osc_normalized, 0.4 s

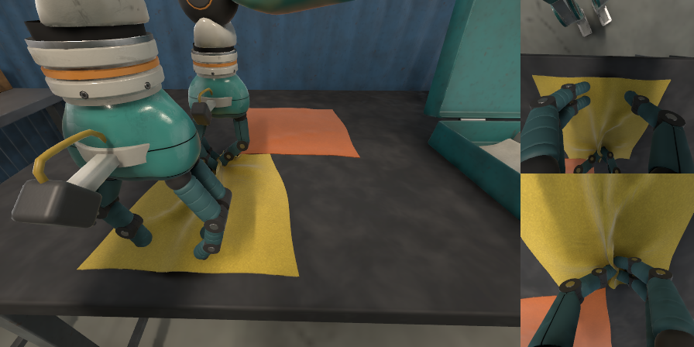R 510 -124 15, 1 1 -100, 52 85 1, 0, tips 0 4 141, 12 16 145, -12 19 145. L 352 -17 47, 0 0 -100, 48 88 0, 49, tips 0 34 145, 12 -32 146, -12 -32 146. Base. Head -26 37. Camera 186 -37 235, 72 -35 -60, -43 -90 0

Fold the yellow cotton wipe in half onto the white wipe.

[-0.004, 0.003, 0.048, -0.010, 0.003, 0.026, 1.00, 0.000, 0.000, 0.000, 0.000, 0.000, 0.000, 0.000, 0.000, 0.000, 0.049, -0.063, -0.054, 0.000, 0.000, 0.000, 0.21, 0.000, 0.000, 0.000, 0.000, 0.000, 0.000, 0.000, 0.000, 0.000, 0.000, 0.000, 0.000, 0.000, 0.000]
